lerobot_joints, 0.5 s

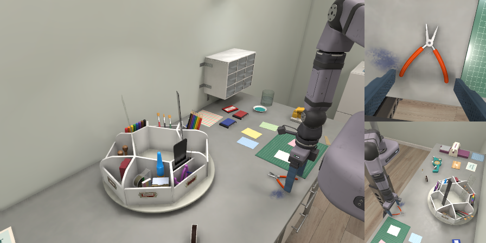R joints 49 70 113 -1 -3 -49, 264 -232 29, 0 0 -100, 1 -100 0, 105. Torso joints 972. Camera 110 521 666, 61 -62 -50, -72 -70 -1
{"j1.pos": 48.8, "j2.pos": 69.9, "j3.pos": 113.4, "j4.pos": -0.7, "j5.pos": -3.5, "j6.pos": -48.6, "grip.pos": 82, "t1.pos": 972.0}

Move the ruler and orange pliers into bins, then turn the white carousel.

{"j1.pos": 48.7, "j2.pos": 72.4, "j3.pos": 111.3, "j4.pos": -0.8, "j5.pos": -3.8, "j6.pos": -48.4, "grip.pos": 82, "t1.pos": 972.0}
